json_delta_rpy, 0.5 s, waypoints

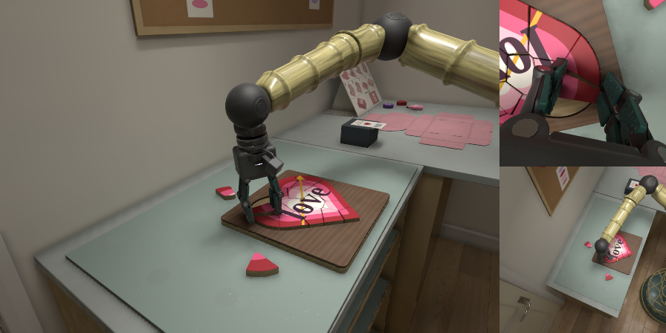R 698 26 57, -7 -7 -100, 70 71 -9, 52. Camera 409 546 417, 47 -78 -40, -86 -50 -4

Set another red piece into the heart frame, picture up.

{"arm": {"position": {"x": -0.2, "y": 0.2, "z": -6.0}, "rotation": {"roll": -0.3, "pitch": 0.7, "yaw": -0.3}, "grip": 0.38}}
